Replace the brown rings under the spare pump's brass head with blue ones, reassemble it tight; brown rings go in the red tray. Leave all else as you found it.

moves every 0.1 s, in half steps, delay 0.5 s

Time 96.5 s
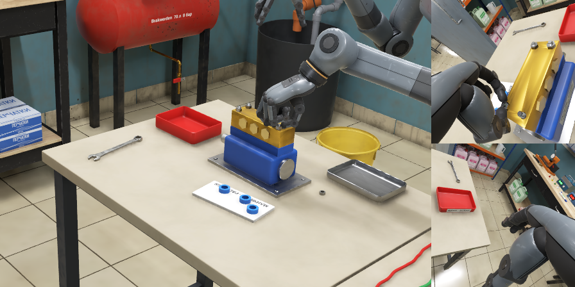C525 R546630732501600500400501501096t517487622i529606623m506607625r482607621e630646753 L539661619500600500598499518000t515466607i525443609m506456568r487460560e641619574

L500498500500506500500m500500505
L498500501500542500500r500500503
L497502499502580499500
L497500499502598499500m500500501
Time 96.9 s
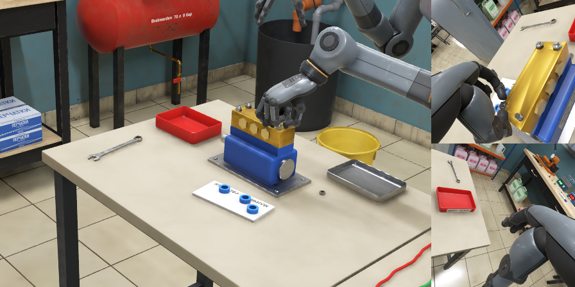C525 R546630732501600500400501501096t517487622i529606623m506607625r482607621e630646753 L539661619500600500597500523007t516471607i525438609m506456569r487460561e640622576

L498500501503602501500
L497500502503598501500
L497498502501594502500t501499500i500502500e452450487
L497496502501594502500t501495500i500505500
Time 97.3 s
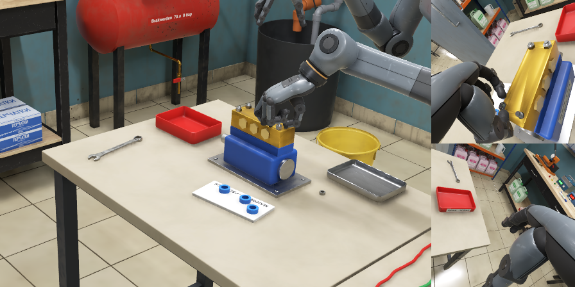C525 R546630732501600500400501501096t517487622i529606623m506607625r482607621e630646753 L539661619500600499600500502009t517472607i525436609m506456574r487460566e641619574

L499498503502600499500
L500496504503604498500i500505500
L500498504503600498500i500505500
L500498504502568499500t500499498i500505497m500500499r500500499
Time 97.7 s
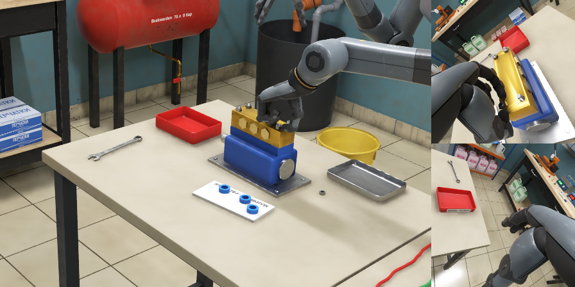C525 R546630732500600500400500501096t517487622i529606623m506607625r482607621e630646753 L539661619500600499575499434009t517472607i525436609m506456575r487460567e637601565

Lt501492495i499510493m500500497r500500497
L502500499500474500500t502485492i499515489
L501500497500426500500t502487494i499512492m500500497r500500497
L501500495499402498500t502485494i499514492m500500497r500500497
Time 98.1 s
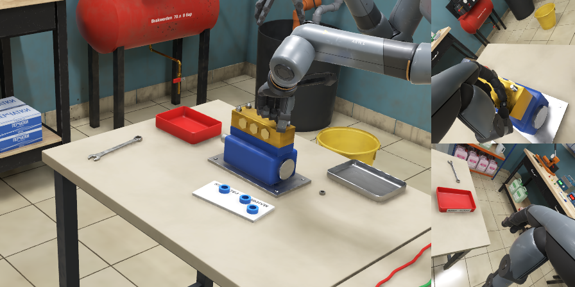C525 R546630732500600500400500501096t517487622i529606623m506607625r482607621e630646753 L538661620500600500512500401002t518468607i525441609m506456575r487460567e624601568

L501500495499398498500t504483493i499515491m500500497r500500497
L502502496500400500500t505482491i499517489m500500497r500500497e567504487
L502502499501404502500m500500497r500500497e563538504
L503502498500402500500m500500497
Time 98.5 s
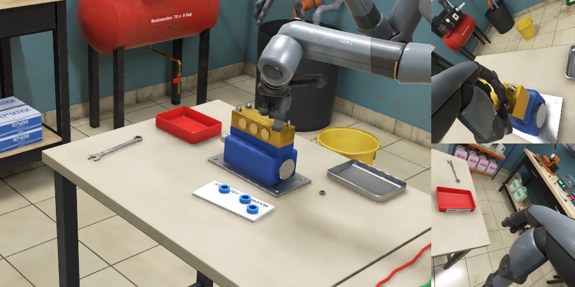C525 R546630732501600500400501501096t517487622i529606623m506607625r482607621e630646753 L538661620500600500508500400002t517468607i525443608m506456572r487460564e619603570

L504502500500400500500t504484492i499516490r500499498e537578531
L503500501498398501500t502493497i499508496m500500499r500499500
L504500500498398501500t500501500i500500499m500500502r500500501
L503500501501426502500i500499500
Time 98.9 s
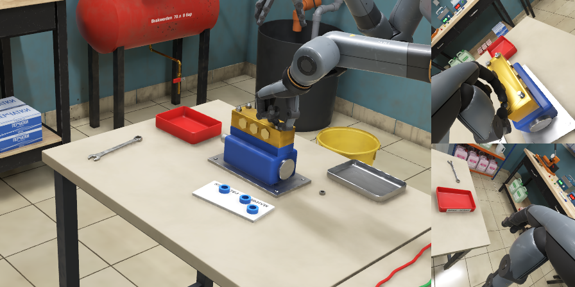C525 R546630732501600500400501501096t517487622i529606623m506607625r482607621e630646753 L538661619500600499573499432001t516467607i525443609m506456569r487460560e633600564

L501500502501468502500t501502500i500498500
L500502500499522498500t500503500i500497500
L498502501499570498500t500505500i500495500
L498500501500594500500t500504500r500500501
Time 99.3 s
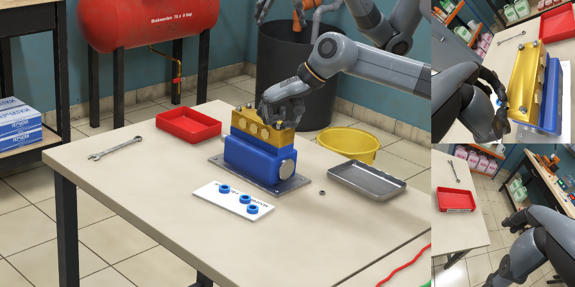C525 R546630732501600500400501501096t517487622i529606623m506607625r482607621e630646753 L539661619501600499600499499001t515467607i525443609m506456566r487459558e641615570

L498500501501600502500t501501500i500496500m500500503r500500504
L497500502503602501500m500500505r500500505
L496498500502598499500t502500500i500501500m500500506r500500506
L496498500500598500500t501496500i499505500
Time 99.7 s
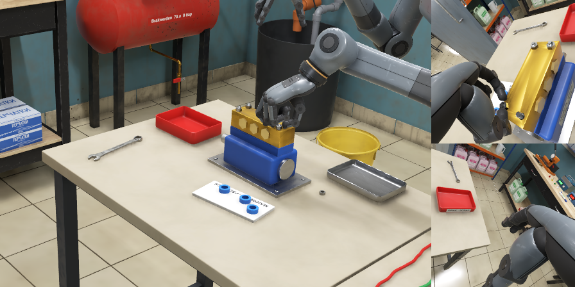C525 R546630732501600500400501501096t517487622i529606623m506607625r482607621e630646753 L539661619501600500600499506005t515470607i525440609m506456568r487459559e641621575

L498496504503600501500t501495500
L500496504504602500500t500496500i499505500
L500496504503602501500i499505500
L500498504502578499500t500498500i500501500
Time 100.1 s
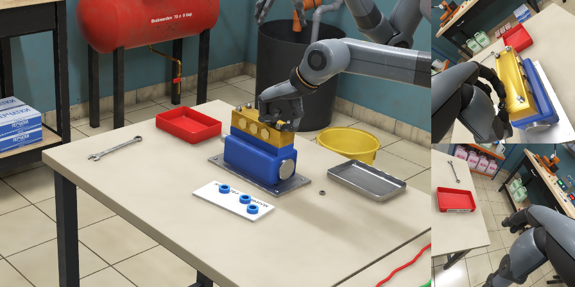C525 R547630732500600500400500501096t517487622i529606623m506607625r482607621e630646753 L539661619500600499578499438009t516471607i526436609m506456572r487460564e638603565

L499498503501538497500t500498500i500499499
L502500499499484498500t501498499i500505497
L502500499500434500500t501494497i499509495m500500497r500500497
L503500498500406500500t501498498i500506498
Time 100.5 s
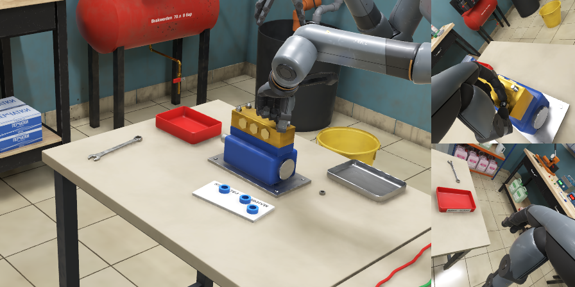C525 R546630732500600500400500501096t517487622i529606623m506607625r482607621e630646753 L538661619499600500516500401002t517468607i525441609m506456575r487460567e625601567

L502502496498398501500t501496498m500500497r500500497
L503502498500398500500i499506497m500500498r500500498e572502484
L503500498500402500500t501495498m500500498e567538502
L504500500501402502500t502494498i500507497
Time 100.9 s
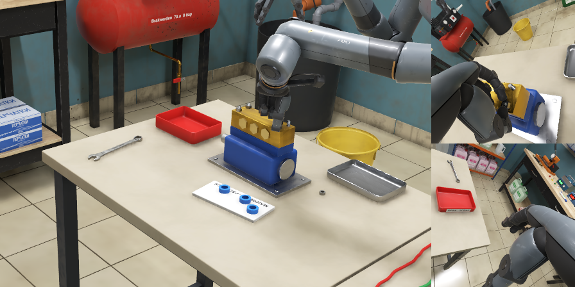C525 R546630732501600500400501501096t517487622i529606623m506607625r482607621e630646753 L538661620500600500504500400001t517467607i525443608m506456575r487460567e618603570

L504500500499400503500
L505500501501398502500t501496499i500504498
L505500501500398500500t500500499i500500499m500500501
L504500502498420501500t500501500i500499500
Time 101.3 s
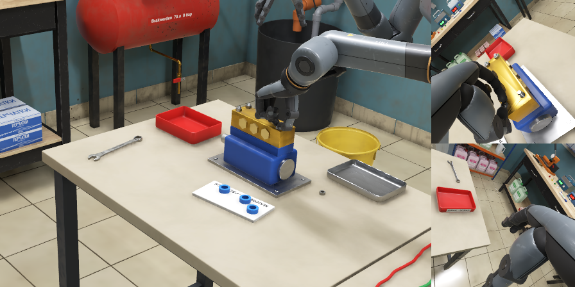C525 R546630732501600500400501501096t517487622i529606623m506607625r482607621e630646753 L538661619501600499570499429001t516467607i525443609m506456571r487459563e633600565

L502500503498458501500t500503500i500498500
Lt500503500i500498500
Lt500504500i500497500
Li501495500m500500501r500500502
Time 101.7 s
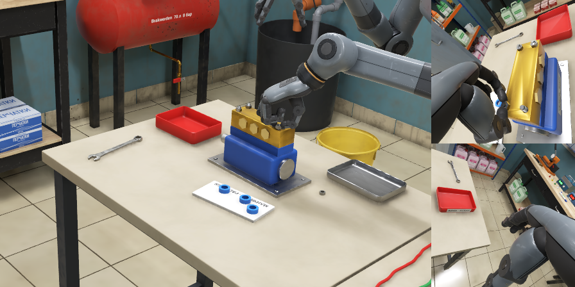C525 R546630732501600500400501501096t517487622i529606623m506607625r482607621e630646753 L539661618501600500600499495001t516467607i525443609m506456570r487460563e641614570

Lt501501501m500500503r500500503
Lr500500503
L500500500500522500500m500500503r500500502
L498500501500562500500
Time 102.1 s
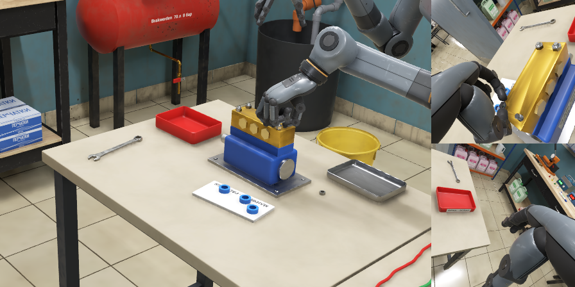C525 R546630732501600500400501501096t517487622i529606623m506607625r482607621e630646753 L539661619500600500597500522004t516470607i525441609m506456571r487460563e640622576

L498500501500590500500r500500501
L498500501503600501500
L497500502503602501500
L496500500502600499500e455430476
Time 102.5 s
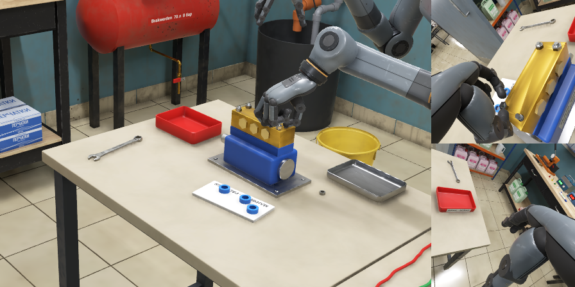C525 R546630732501600500400501501096t517487622i529606623m506607625r482607621e630646753 L539661619500600500598500520008t517471608i525436609m506456574r487460565e640622576

L496498500502598499500t500495500i499505500
L498496504503600501500
L500498504503602501500t500496500i499505500
L501498506502602499500t500498500i499505500
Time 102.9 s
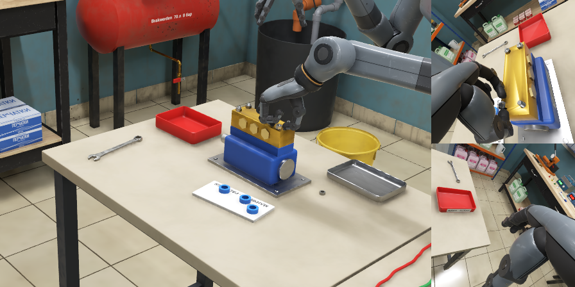C525 R547630732500600500400500501096t517487622i529606623m506607625r482607621e630646753 L539661619500600499590499456008t517471608i525436609m506456575r487460566e640609567

L501498506502584499500t501501499i500503499
L502498503502544499500t501493496i499509494m500500498r500500498
L502500499502494499500t502486492i499514490m500500497r500500497
L501500497499442498500t503483491i499515490
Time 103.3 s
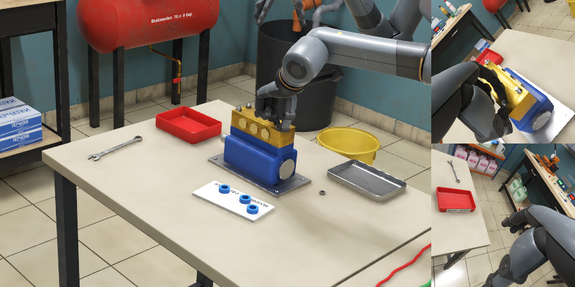C525 R546630732500600500400500501096t517487622i529606623m506607625r482607621e630646753 L538661619500600499538499407002t517467608i525440609m506456575r487460567e629600566

L501500497499410498500t504481490i499517489m500500497r500500497
L501500495498400501500m500500497r500500497
L502502496498400501500m500500497e571488478
L503502498500402500500i499517489m500500497r500500497e566526497
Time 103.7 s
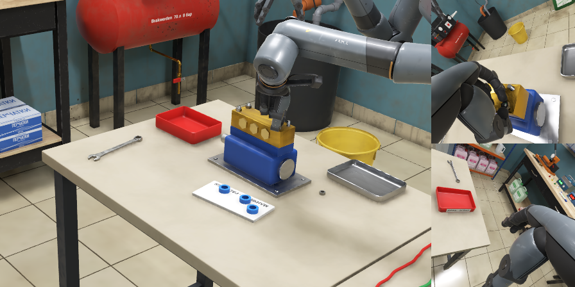C525 R546630732501600500400501501096t517487622i529606623m506607625r482607621e630646753 L538661620499600500491500400002t517468607i525443609m506456575r487460566e617603571

L503500498503402501500
L504500500501400502500t506482490m500500497r500499497e544572527
L504500500498398501500t504489495i499511494m500500499r500500499
L504500500500398500500t501498499i500502499m500500501r500500501
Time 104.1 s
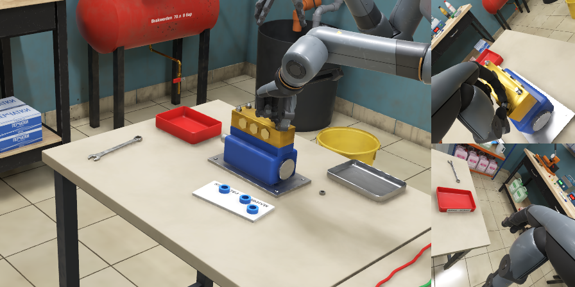C525 R546630732501600500400501501096t517487622i529606623m506607625r482607621e630646753 L538660619500600499553499415000t515466607i525443608m506456570r487459562e629600566

L504500502501414502500t500501500i500499500
L502500503498450501500t500502500i500498500
L501502502500498500500t500503500i500497500
L497502499500552500500t500504500i500497500
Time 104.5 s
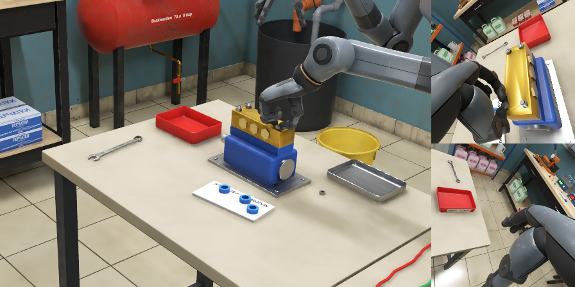C525 R546630732501600500400501501096t517487622i529606623m506607625r482607621e630646753 L539660619500600499596499473000t514466607i525443609m506456567r487459559e640608567

L497500499500588500500t501505500i501495500m500500502r500500502
L498500501500600500500t502504500m500500504r500501504
L498500504502600499500t502501500i500497500m500500505r500501505
L497498502502598499500m500500504r500500504
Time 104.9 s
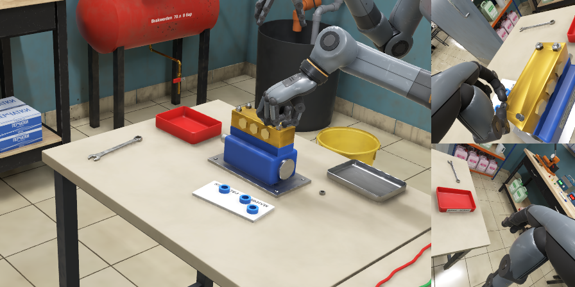C525 R546630732501600500400501501096t517487622i529606623m506607625r482607621e630646753 L539660619500600500598500521001t514467607i525442609m506456568r487459560e641623576

L496498500503598501500t501497500i499504500m500500503r500500503e448458492
L497498502503600501500t501496500
L499496505503602501500t501496500i500505500r500500501
L500496504503604501500i500505500
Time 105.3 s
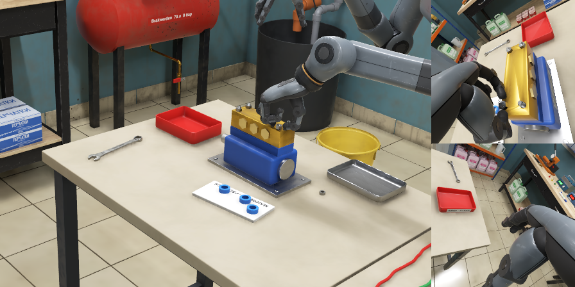C525 R547630732500600500400500501096t517487622i529606623m506607625r482607621e630646753 L539661619500600499591499460009t516472607i525437609m506456571r487460563e641610568

L500498504502592499500t500498500i500501500
L500498504502554499500t501498498i500505497m500500499
L501498502499506498500t501491495i499510493m500500497r500500497
L503500498499452498500t503486492i499515490
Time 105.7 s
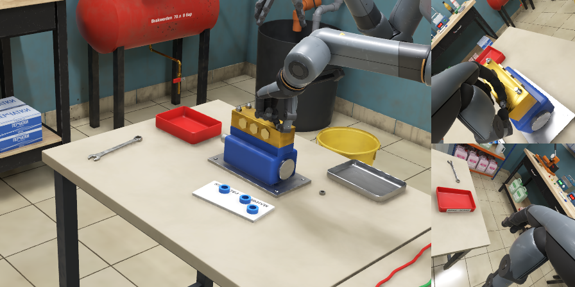C525 R546630732500600500400500501096t517487622i529606623m506607625r482607621e630646753 L538661619500600499541499409004t517469607i525440609m506456575r487460566e630600565

L502500496500414500500t502488494i499511493m500500497r500500497
L504500495500400500500t503487494i499512493m500500497r500500497
L504500495500398500500t504485493i499514491m500500497r500500497
L503500498500402500500t505484492i499515490m500500497r500500497e566516493
